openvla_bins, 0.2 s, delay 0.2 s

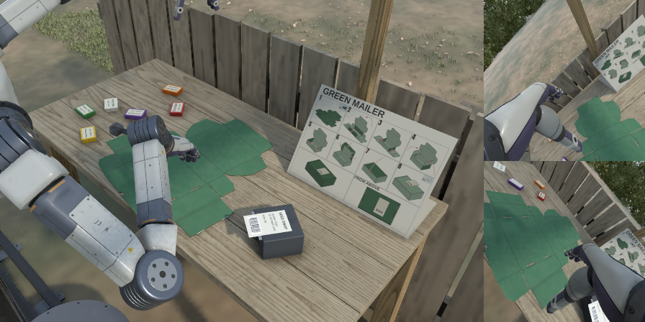R -179 24 1180, 1 77 64, 37 -59 71, 96, tips 15 -12 123, 21 106 124, 4 106 125, -13 107 122, -28 104 102. L -118 -393 1160, 0 77 64, -80 39 -46, 96, tips 15 12 123, 21 -106 124, 4 -106 125, -13 -107 122, -28 -104 102. Base. Camera 956, -1 -77 -64

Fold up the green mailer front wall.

121 123 131 131 126 125 255 128 128 128 128 128 128 128 128 128 128 128 128 128 128 128 128 128 128 128 128 128 255 128 128 128 128 128 128 128 128 128 128 128 128 128 128 128 128 128 128
